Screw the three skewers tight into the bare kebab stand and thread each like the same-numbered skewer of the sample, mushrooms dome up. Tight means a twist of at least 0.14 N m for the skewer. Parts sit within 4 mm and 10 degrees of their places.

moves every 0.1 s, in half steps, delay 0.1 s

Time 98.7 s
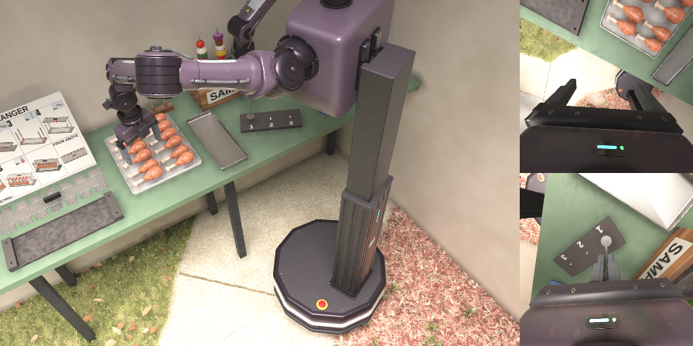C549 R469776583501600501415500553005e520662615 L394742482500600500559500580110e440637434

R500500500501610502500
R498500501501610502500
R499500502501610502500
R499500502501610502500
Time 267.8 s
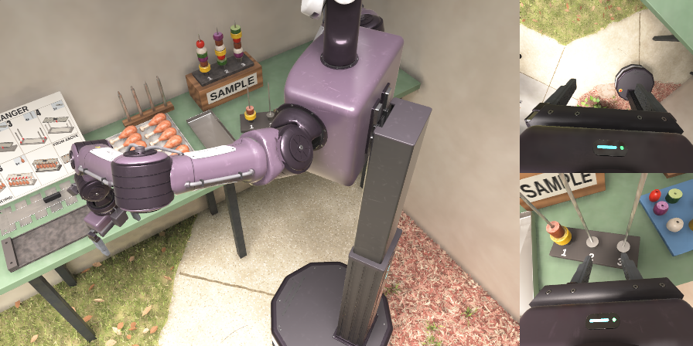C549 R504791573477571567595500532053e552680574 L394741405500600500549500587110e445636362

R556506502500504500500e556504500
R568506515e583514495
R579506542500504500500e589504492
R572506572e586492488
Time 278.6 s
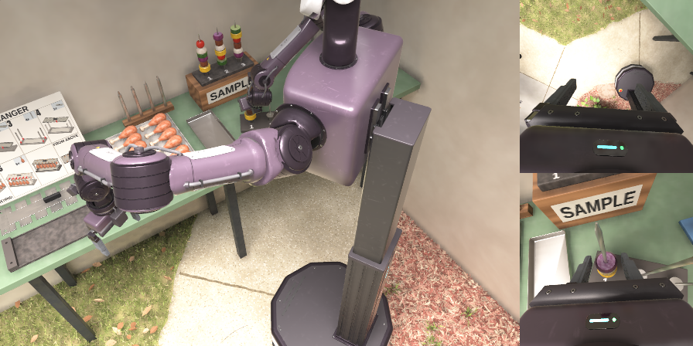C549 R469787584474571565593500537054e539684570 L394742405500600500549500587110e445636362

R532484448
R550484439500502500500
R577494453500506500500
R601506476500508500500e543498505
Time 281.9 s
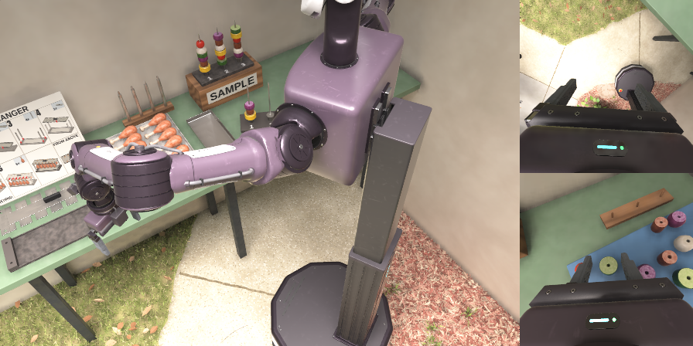C549 R537797641487570570598500518054e578680571 L394741405500600500549500587110e445636363

hold
hold
R501508498
R504520499
R504534499
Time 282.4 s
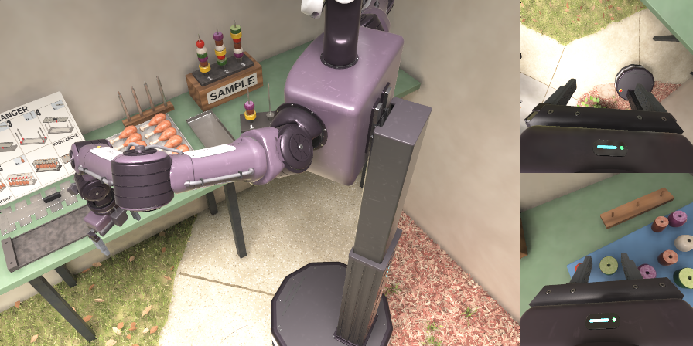C549 R537798641487570570598500518054e577681571 L394741405500600500549500587110e445636363

R504540499
R502530499
R502516499
R503506497
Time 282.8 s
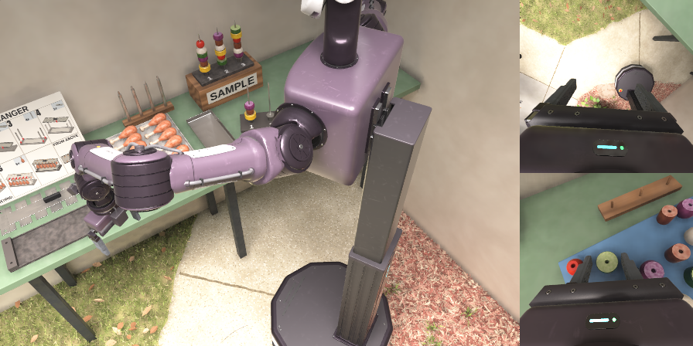C549 R537806641487570570598500518054e572687571 L394741405500600500549500587110e445636363

hold
hold
R499496498500500500479
R500498500
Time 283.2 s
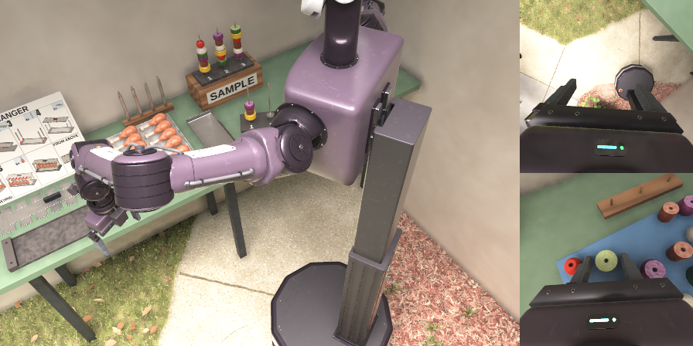C549 R538807641487570570598500518054e571687571 L394741405500600500549500587110e445636362

hold
hold
hold
hold
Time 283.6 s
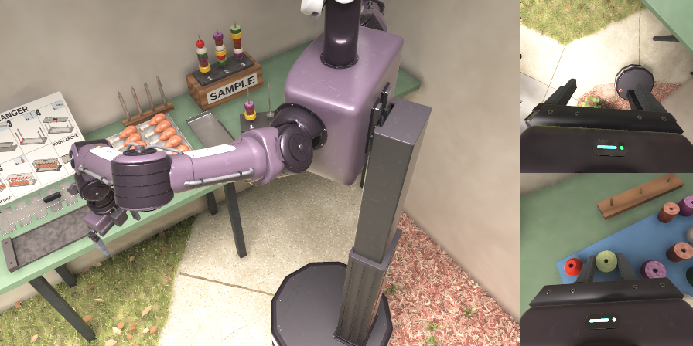C549 R538807641487570570598500518040e571687571 L394741405500600500549500587110e445636363

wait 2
R501484498500500500490
R500466494
R497444480
R492428463500498500500
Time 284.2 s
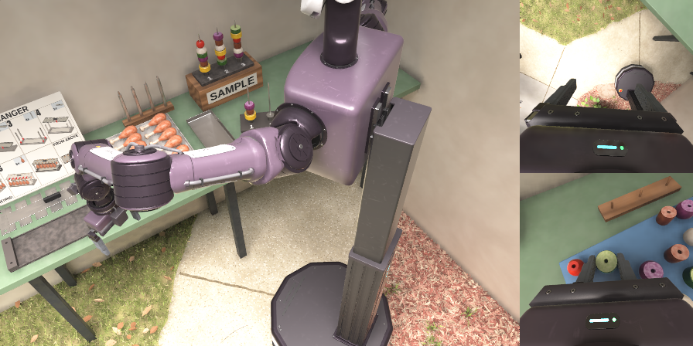C549 R537804641487571570598500518039e574685571 L394741405500600500549500587110e445636363

R485420436500496500500
R479420410500494500500
R475420395500492500500
R474420391500492500500
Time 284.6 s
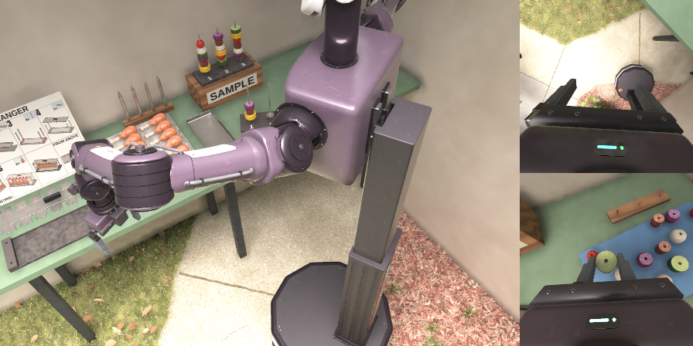C549 R534787628485571569598500521039e588672569 L394741405500600500549500587110e445636363

R472420392500492500500e552468470
R474422391500492500500e550474471
R474422391500492500500e542480471
R471424394500492500500e531486477
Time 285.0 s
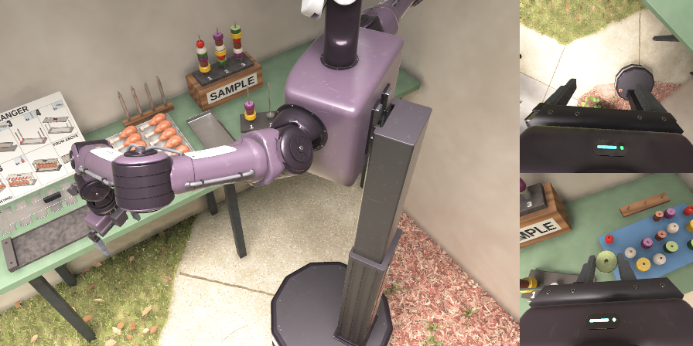C549 R528769604481571568596500527039e601664562 L394741405500600500549500587110e445636363

R459440412500494500500e505504497
R443456430500494500500
R432476453
R425490480500498500500
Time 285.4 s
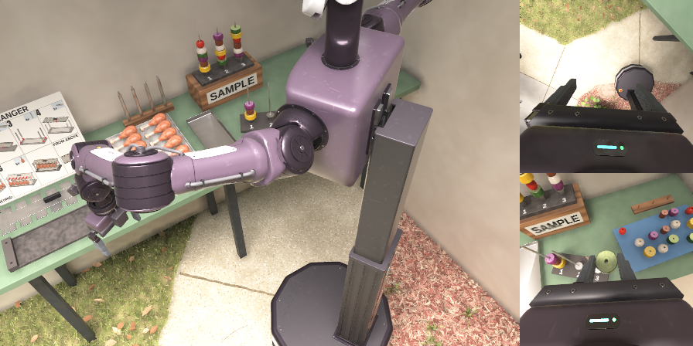C549 R519755584477571567595500532039e603664560 L394741405500600500549500587110e445636363

R422496495500498500500
R412500496499498498500
R391500493499498498500
R380500492500498500500
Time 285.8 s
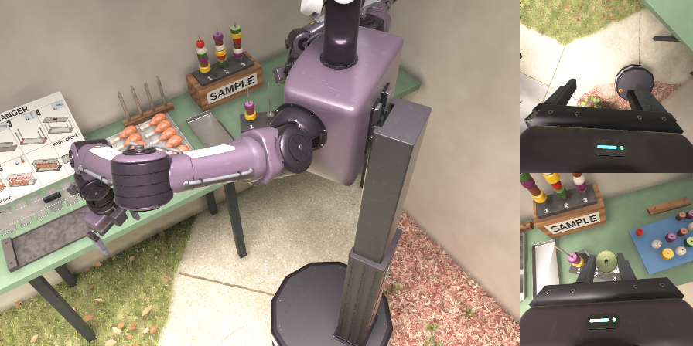C549 R500754581476571566594500535039e577670573 L393741405500600500549500587110e445636363

R382502489500498500500
R398500489
R432498493500498500500
R466498496
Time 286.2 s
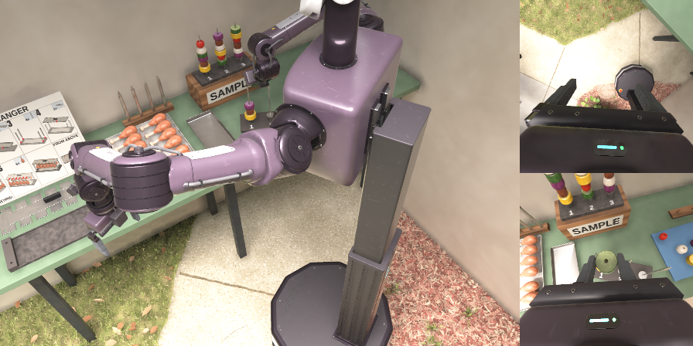C549 R474754579475571566593500536039e548675574 L393742405500600500549500587110e445636362

R489498499501498502500
hold
hold
hold
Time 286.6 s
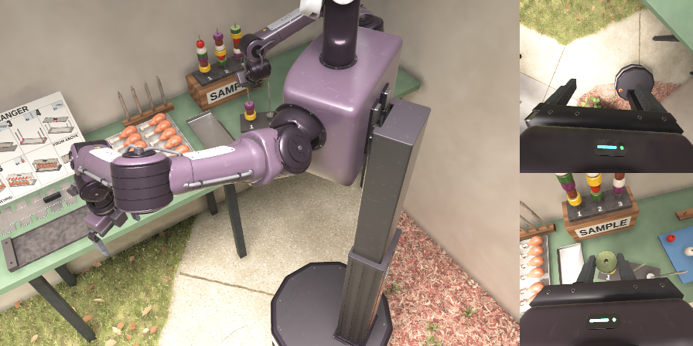C549 R469754578474571566593500537039e544676573 L394741405500600500549500587110e445636362

hold
hold
R504498501
hold
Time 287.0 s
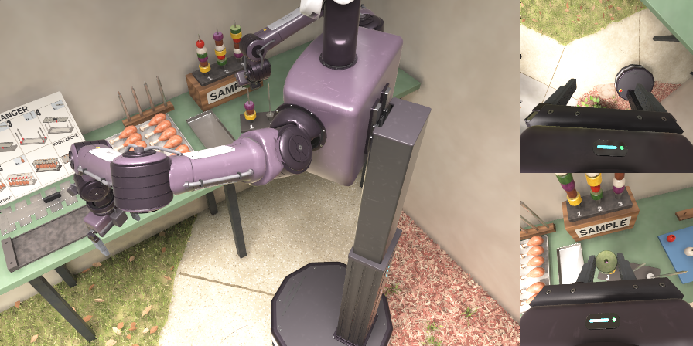C549 R469754578474571566593500537039e544676573 L393742405500600500549500587110e445636362

R504498501
hold
hold
R500502508
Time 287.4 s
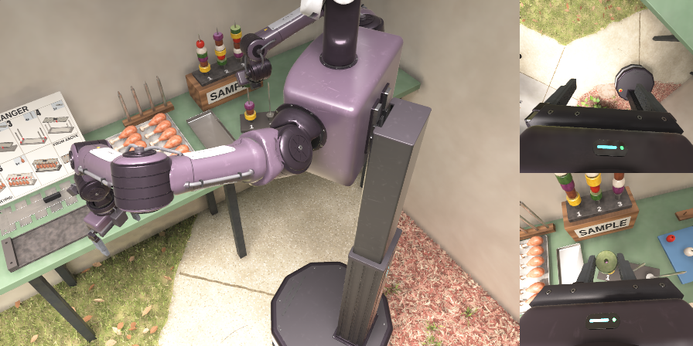C549 R470754579474571566593500537039e545676573 L394741405500600500549500587110e445636362

R496506517
R496512524
R498518523501500502500
R500526515
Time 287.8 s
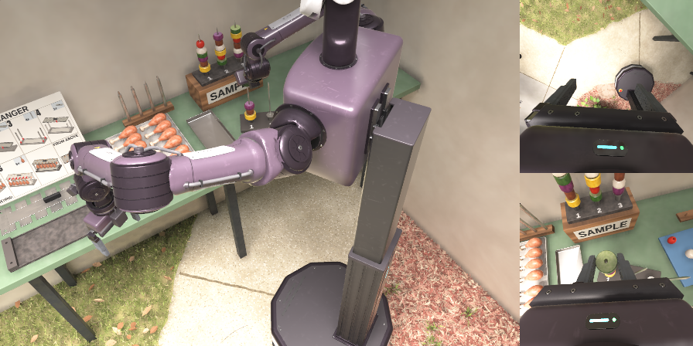C549 R469756582475571566593500537039e546676574 L394742405500600500549500587110e445636362

R503538505
R502558499e484512496
R502576499e476514494
R500580500e475522492
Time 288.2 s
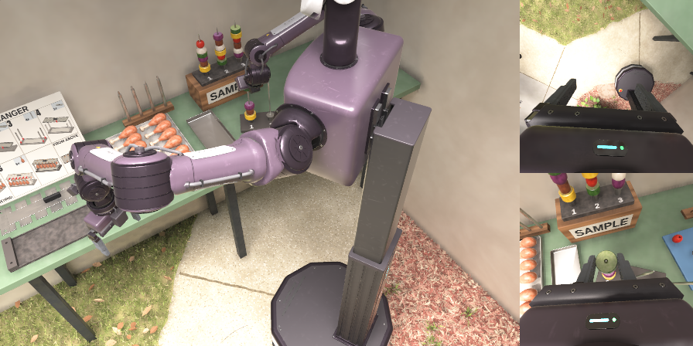C549 R468765584474571566593500536039e545678573 L394741405500600500549500587110e445636362

R502574499
R502550501
R502526499
R502510499
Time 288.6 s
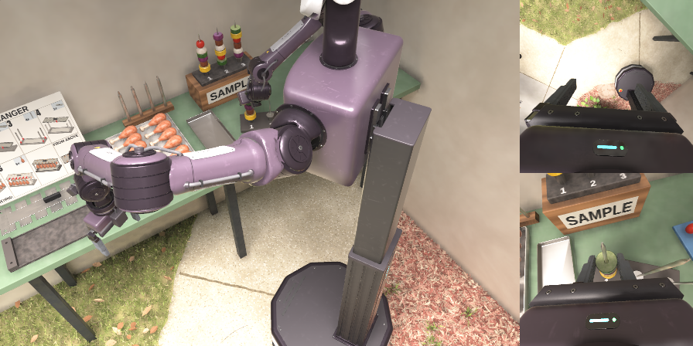C549 R468781584474571566593500537039e541682571 L394742405500600500549500587110e445636362

hold
hold
R502498499500500500516
hold
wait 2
